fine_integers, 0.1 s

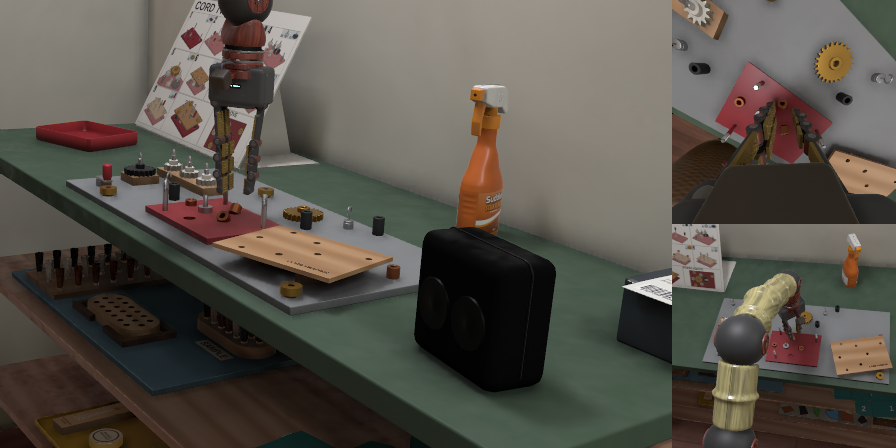R 633 74 80, 0 0 -100, 75 -67 0, 26. Base. Camera 68 -1362 435, 44 86 -26, 89 -44 7
63291,7391,7962,28655,12823,-94,2649,0,0,0

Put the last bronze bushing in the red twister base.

63237,4490,11234,28866,12317,-107,6649,-22,18,2
